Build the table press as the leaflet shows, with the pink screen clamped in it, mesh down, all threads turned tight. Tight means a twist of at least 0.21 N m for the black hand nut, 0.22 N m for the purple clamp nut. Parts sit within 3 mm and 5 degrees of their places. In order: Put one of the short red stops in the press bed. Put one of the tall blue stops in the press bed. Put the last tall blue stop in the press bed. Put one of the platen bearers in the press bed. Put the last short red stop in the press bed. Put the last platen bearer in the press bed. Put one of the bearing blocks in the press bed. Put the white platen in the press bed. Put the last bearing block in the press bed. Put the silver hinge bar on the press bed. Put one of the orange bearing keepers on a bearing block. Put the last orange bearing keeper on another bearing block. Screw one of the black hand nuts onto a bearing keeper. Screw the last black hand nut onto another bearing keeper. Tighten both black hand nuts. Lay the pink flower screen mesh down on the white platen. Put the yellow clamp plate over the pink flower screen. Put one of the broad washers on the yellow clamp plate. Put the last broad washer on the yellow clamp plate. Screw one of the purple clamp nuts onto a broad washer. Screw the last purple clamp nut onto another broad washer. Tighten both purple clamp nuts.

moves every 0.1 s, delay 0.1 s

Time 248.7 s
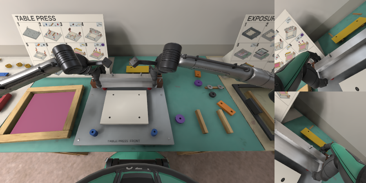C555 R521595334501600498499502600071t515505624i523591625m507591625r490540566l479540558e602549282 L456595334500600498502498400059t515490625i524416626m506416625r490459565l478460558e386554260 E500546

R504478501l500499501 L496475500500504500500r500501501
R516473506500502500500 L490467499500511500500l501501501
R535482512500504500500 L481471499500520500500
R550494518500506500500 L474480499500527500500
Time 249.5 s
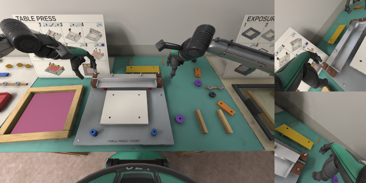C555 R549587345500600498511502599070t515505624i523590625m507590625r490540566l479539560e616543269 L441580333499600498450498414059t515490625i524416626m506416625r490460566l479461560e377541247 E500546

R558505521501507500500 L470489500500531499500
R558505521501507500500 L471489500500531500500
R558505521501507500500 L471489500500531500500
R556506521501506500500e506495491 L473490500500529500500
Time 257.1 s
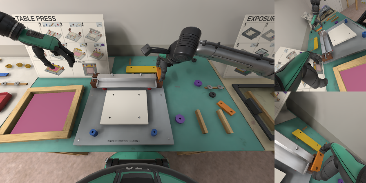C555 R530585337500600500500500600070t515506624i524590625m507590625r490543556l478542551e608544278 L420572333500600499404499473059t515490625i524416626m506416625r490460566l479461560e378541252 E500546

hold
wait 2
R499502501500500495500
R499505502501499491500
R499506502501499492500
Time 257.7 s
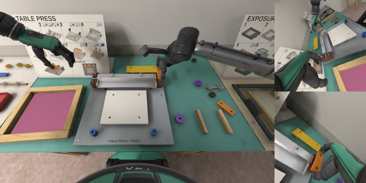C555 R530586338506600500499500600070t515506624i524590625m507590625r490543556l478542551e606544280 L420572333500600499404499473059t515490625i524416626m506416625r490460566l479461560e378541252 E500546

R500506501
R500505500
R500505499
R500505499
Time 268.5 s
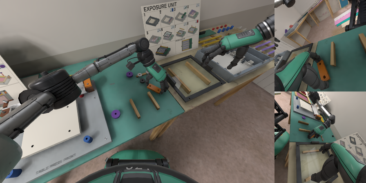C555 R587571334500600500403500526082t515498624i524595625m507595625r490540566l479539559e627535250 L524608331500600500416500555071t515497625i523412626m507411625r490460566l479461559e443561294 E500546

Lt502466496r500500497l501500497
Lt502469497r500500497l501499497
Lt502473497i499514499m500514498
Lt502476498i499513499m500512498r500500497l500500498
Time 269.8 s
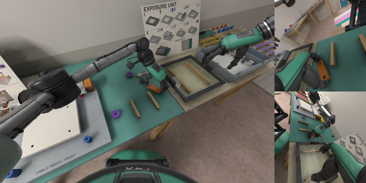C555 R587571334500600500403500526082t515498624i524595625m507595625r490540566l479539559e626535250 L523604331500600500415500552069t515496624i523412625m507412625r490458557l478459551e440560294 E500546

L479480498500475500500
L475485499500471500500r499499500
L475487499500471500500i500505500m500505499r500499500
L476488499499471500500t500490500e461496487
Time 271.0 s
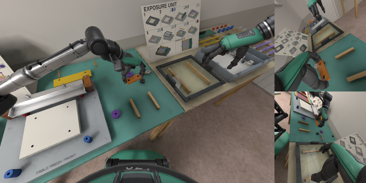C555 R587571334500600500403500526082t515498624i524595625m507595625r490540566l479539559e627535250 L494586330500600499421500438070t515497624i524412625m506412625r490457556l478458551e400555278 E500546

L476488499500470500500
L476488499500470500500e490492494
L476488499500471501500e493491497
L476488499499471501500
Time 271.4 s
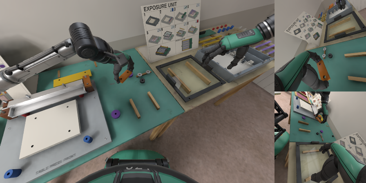C555 R587571334500600500403500526082t515498624i524595625m507595625r490540566l479539559e627535250 L484581329500600500455500411070t515497624i523412625m506411625r490457556l478458551e396552275 E500546

L477488499499471500500
L479490499500474500500t499492501
L482492499500479501500
L489495500499488501500
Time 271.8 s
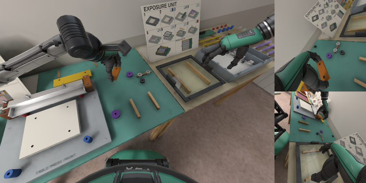C555 R587571334500600500403500526082t515498624i524595625m507595625r490540566l479539559e627535250 L474577329501600500492500400070t515497624i523412625m506412625r490457556l478458551e395551274 E500546

L497498500499495501500t500488500i500505500m500505499
Lt501482499i500508500m500508499l501500501
Lt501479499i500510500m500510499
L500499500t501480499
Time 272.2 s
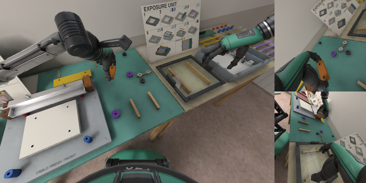C555 R587571334500600500403500526082t515498624i524595625m507595625r490540566l479539559e627535250 L473576329500600499500499400069t514496624i523412625m506412625r490457556l478458551e395551275 E500546

Lt501483499m500509499 B500506506
Lt501485500i500508500m500508499 B501517517
Lt501486500l500500499 B501530529
Lt501488500i500506500m500507499 B501541539
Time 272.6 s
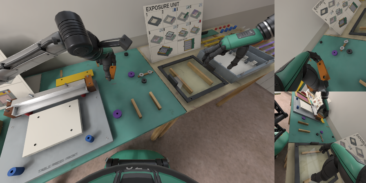C555 R586572334499600500403499526082t515498624i524595625m507595625r490540566l479539559e622535252 L472576329499600499500499400069t515496624i524412625m506412625r490457556l479458551e391551274 E500546

Lm500506500 B501551549
Lt500489500 B501558557
B500562561
B500564563
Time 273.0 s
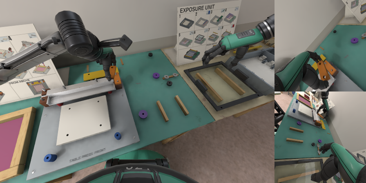C555 R587571333500600500403500526082t515498624i524595625m507595625r490540566l479539559e622535253 L473576329499600499500499400069t515496624i524412625m507412625r490457556l478458551e391551273 E500546

Li499505500m500505499 B501564562
Lt501489500 B501561559
B501554553
B501546545
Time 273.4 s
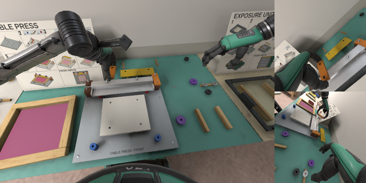C555 R587571333501600500403501526082t515498624i524595625m507595625r490540566l479539559e624535252 L473576329500600499500499400070t515497624i524412625m507412625r490457556l478458551e392551273 E500546

B501535535
Lt500490500 B501524523
B500511511
hold
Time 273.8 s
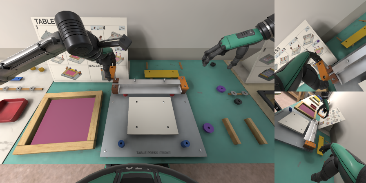C555 R587571334501600500403501526082t515498624i524595625m507595625r490540566l479539559e627535250 L473576329500600499500499400070t515497624i524412625m507412625r490457556l478458551e396551275 E500546

hold
hold
hold
hold
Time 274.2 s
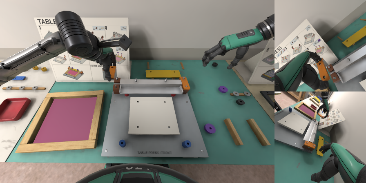C555 R587571334500600500403500526082t515498624i524595625m507595625r490540566l479539559e626535250 L473576329499600499500499400070t515497624i524412625m507412625r490457556l478458551e395551275 E500546

hold
hold
L507509498
L511519497501501500500
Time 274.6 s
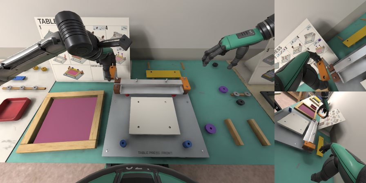C555 R587571334500600500403500526082t515498624i524595625m507595625r490540566l479539559e626535250 L473576329500600499500499400070t515497624i524412625m507412625r490457556l478458551e396551275 E500546

L510524498
L506520499t501491500l500500501
L503512499m499504500
Li500504500
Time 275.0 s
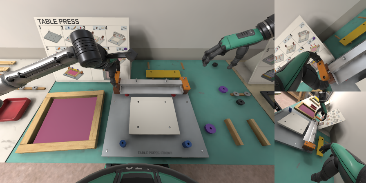C555 R587571334500600500403500526082t515498624i524595625m507595625r490540566l479539559e627535250 L477585328499600500499500400070t515497624i524412625m507412625r490457556l478458551e397555275 E500546

hold
Lt500492501m500504500r500500501
Ll501501501
hold
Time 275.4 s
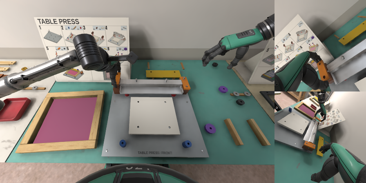C555 R587571334500600500403500526082t515498624i524595625m507595625r490540566l479539559e627535250 L477586328500600500499500400070t515497624i524412625m506412625r490457557l478458551e397555275 E500546

Lt500489500i500505500
Lt500484500i500507501m500507500
Lt500482499i500509500m500508499r500500499l500500499
Lm500509499
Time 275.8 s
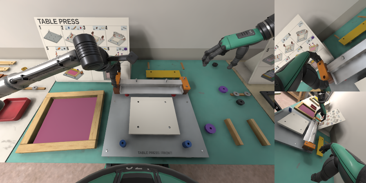C555 R587571334500600500403500526082t515498624i524595625m507595625r490540566l479539559e627535250 L477586328500600500499500400069t515496624i524412625m506412625r490457557l478459552e397555275 E500546

Ll500499499
Lt501484500i499508500m500508499
Lt501487500i499506500m500507499
L499500500t501489500i499505500m500506499
Lt501490500m500505499
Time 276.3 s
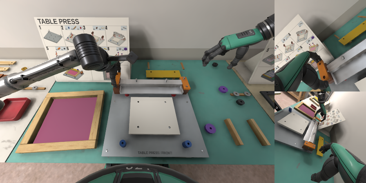C555 R587571334500600500403500526082t515498624i524595625m507595625r490540566l479539559e627535250 L477586328500600500499500400069t515497624i524412625m507412625r490457556l478458551e397555275 E500546

hold
Lt500490501m500504500
Lt500491501i500504501
L499502500500499501500
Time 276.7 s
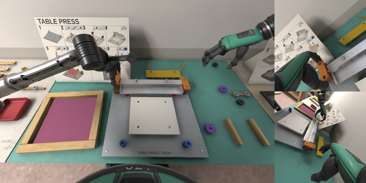C555 R587571334500600500403500526082t515498624i524595625m507595625r490540566l479539559e627535250 L476586328500600500499500400070t515497624i524412625m507412625r490457556l478458551e397555275 E500546

L498506501501499504500t500488500i500506500m499506499
L498508501501499504500t501481500i499509500m499509499
L499508500t501473498i499513499m499513498
L500507500500499501500
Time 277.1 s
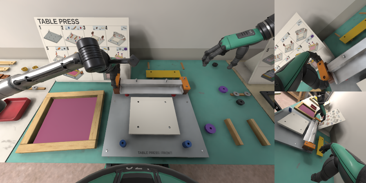C555 R587571334500600500403500526082t515498624i524595625m507595625r490540566l479539559e627535250 L476588329495600501500501400069t515496625i524412626m506412625r490457556l478458551e398556275 E500546

L500506500t501475498m500512498
L500504500t501477499i499511500m500511499
L500502500t501479499m500510499
Lt501480499i500510500
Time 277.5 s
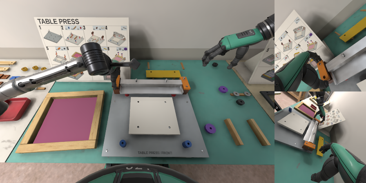C555 R587571334500600500403500526082t515498624i524595625m507595625r490540566l479539559e627535250 L476591329495600500501500400068t515496625i523412625m506412625r490457556l478458551e398557275 E500546

Lt501481499m500509499
hold
Li499509500
Lt501482499
Lm500508499
Lt501483500i499508500
L500502499t501485500m500507499
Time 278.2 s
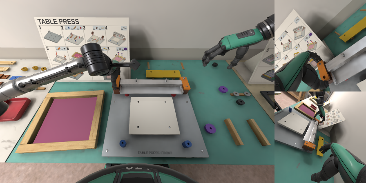C555 R587571334500600500403500526082t515498624i524595625m507595625r490540566l479539559e627535250 L476591329495600500501501400069t515496624i524412626m506412625r490457556l478458551e398557275 E500546

L500507499500501499500t500486500i500507500
L500508499
L499504500500500499500
hold
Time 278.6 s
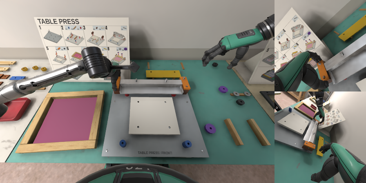C555 R587571334500600500403500526082t515498624i524595625m507595625r490540566l479539559e627535250 L476593329496600501500501400069t515497624i524412625m507412625r490457556l478458551e398558274 E500546

L500500500
hold
Rt500506500i500494500m500495500 Lt500493500i500503500m500503500
Rt500512500i500488500m500489500 Lt501500500i500499500m500500501
Rt500513500i500487500m500488500 Lt500501500m500499500
Rt500512500i500488500m500488500 Lt500501500i500498500m500498500
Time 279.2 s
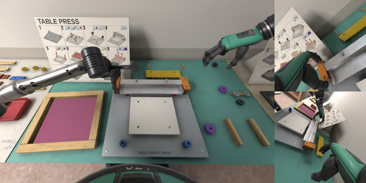C555 R587571334500600500403500526066t515506624i524587625m507588625r490540566l479539559e627535250 L476593329496600500501500400071t515498624i524411625m507411625r490457556l478458551e398558274 E500546

Rt500504500i500498500m500498500 Lt500502500i500498500m500498499
Rt501514499i499493500m499494499r500500498l500500499 Lt500502500i500497500m500497500
Rt500502500i500498500m500497500r500500501l500500501 Lt500504500i500495500m500495500r500501502l501502502
Rt500505500i500496500m500495500r501500500l501500500 Lt500502500r500503504l500501503
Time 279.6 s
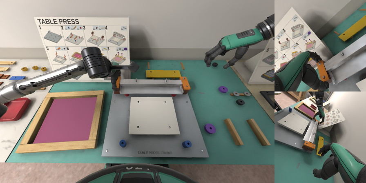C555 R587571334500600500403500526046t516518624i523578625m506579625r490540565l479539559e627535250 L476593329496600500500500400076t515500624i524409625m507408625r490457556l478458551e398558274 E500546

Rt499497500i501500500m500499500r500500501l500500501 Lr500502506l501502506
Lr500501503l500500504
Lr500500502l500500502
Lr500500502l500500502
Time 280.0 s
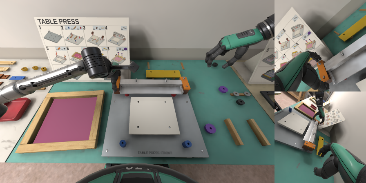C555 R587571334500600500403500526045t515517624i524577625m506577625r490540566l478539560e627535250 L476593329496600500500500400082t514502624i524405625m507405625r490460562l478460556e398558274 E500546

Ri499500500
Lr500500502
R508503495500501500500 L497492500500502500500r500500502l500500501
R521510487500504500500 L492477500499506500500r500500502
R536517478500507500500 L481471501499513500500r500500502
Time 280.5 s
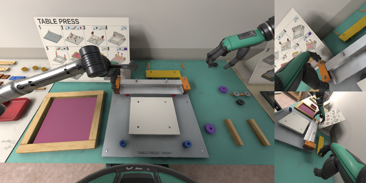C555 R591573331500600500404500528045t515517624i523577625m506577625r490540566l478539560e628535246 L474589328496600500497500400081t514502624i524405625m507405625r490460565l478460558e396556273 E500546

R547522471500509500500 L468478502499522500500l501501501e466474469
R553524467500509501500 L458486503499528500500
R554525466500510500500 L454488503499530499500
R553525468499510500500 L454489504499530499500
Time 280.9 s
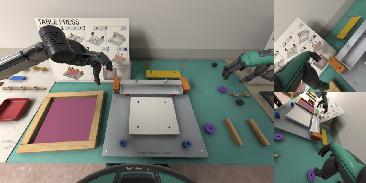C555 R612583319500600500409500541045t515517624i523577625m506577625r490540566l478539560e631530230 L459582330496600500461498408082t514502624i524405625m507405625r490460566l479461559e382546258 E500546

R550525471499509500500 L455489505499530499500
R539527478500507500500 L455489506499530499500
R522528487 L454489505499530499500
R508522495 L454489505499530499500
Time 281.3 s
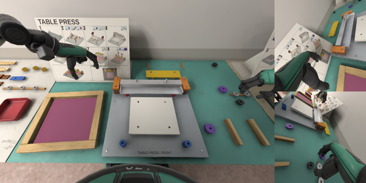C555 R628594309500600500413499550045t515517624i523577625m506577625r490540566l478539560e630527223 L440577332498600500426498433082t514502624i524405625m507405625r490460566l479461559e377539247 E500546

R501511499 L454490505499531499500
R500502500 L459491505499529500500
R500499500499501500500 L466492504499524500500
L477495502499516500500
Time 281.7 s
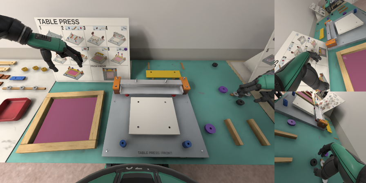C555 R628597309500600500413500550045t515517624i523577625m506577625r490540566l478539560e630527223 L423573333499600500405499467082t514502624i524405625m507405625r490460566l479461559e378540250 E500546

R500500500500500500500 L489497500
L498500499499502501500
hold
L500500500
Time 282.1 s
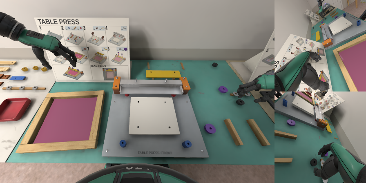C555 R628597309500600500414500550045t515517624i523577625m506577625r490540566l478539560e630527223 L420572333499600499403499474082t514502624i524405625m507405625r490460566l479461559e378540251 E500546

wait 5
R500499500
hold
L500500500
hold
hold
R499509500
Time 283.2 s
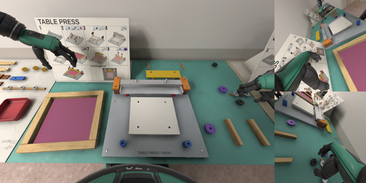C555 R628597309500600500413500550045t515517624i523577625m506577625r490540566l478539560e630527223 L420572333499600499404499474082t514502624i524405625m507405625r490460566l479461559e378540251 E500546

R499518499
R499523499
R499520499
R499513499500500499500
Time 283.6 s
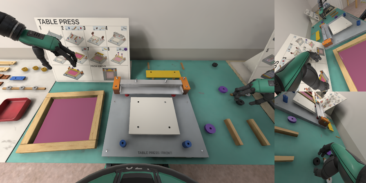C555 R628605309500600500414500550045t515517624i523577625m506577625r490540566l478539560e630528225 L420572333499600499404499474082t514502624i524405625m507405625r490460566l479461559e378540251 E500546

hold
hold
hold
Rt500505500i500495500m500495500
Rt500511500i500489500m500489500
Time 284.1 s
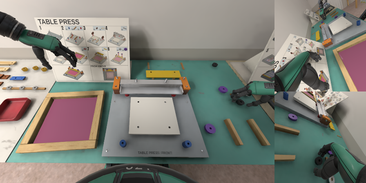C555 R628606309501600500413501550045t515517624i523577625m506577625r490540566l478539560e630528225 L420572333499600499404499474082t514502624i524405625m507405625r490460566l479461559e378540252 E500546

Rt500511500i500488500m500489500
Rt500510500i500489500m500489500
Rt500502500i500495500m500495500
Rt501503499i500498499m500498499
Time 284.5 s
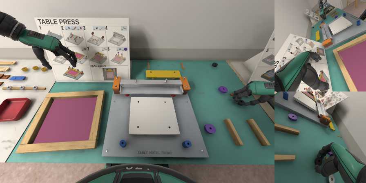C555 R628606309501600500413501550024t515527624i524565626m506565626r490540566l478539560e630528225 L420572333499600499404499474082t514502624i524405625m507405625r490460566l479461559e378540251 E500546

Rt502517495i499493498m500494497r500500498l501500498
Rt503529489i498488495m499489494r500500497
Rt503531488i498485495m499486494l501501497
Rt503531488i498483494m499484493r500500497
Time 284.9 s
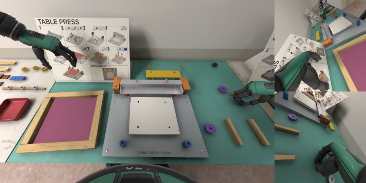C555 R628606309501600500413501550020t516529623i523564625m506565625r490540564l479539558e630528225 L420572333499600499404499474082t514502624i524405625m507405625r490460566l479461559e378540251 E500546

Rr500500497l501500498
Rt502529488l500500498
Rt502528489i497487495m500485494r500500497l500500498
Rt502526490i497488496m500486495l500500498
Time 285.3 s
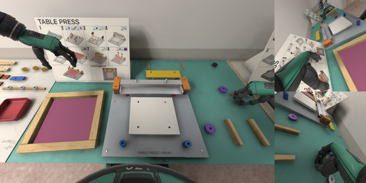C555 R628606309501600500413501550019t515529624i525562625m505565625r490540561l479540555e630528225 L420572333499600499404499474082t514502624i524405625m507405625r490460566l479461559e378540251 E500546

Rt502524491i497489496m501487495r500501497l500501498
Rt502523492i498489497r500501497l500501498
Rt502522493i498489497m500488495l500501498
Rt502521493i498489497r500501498l500501498
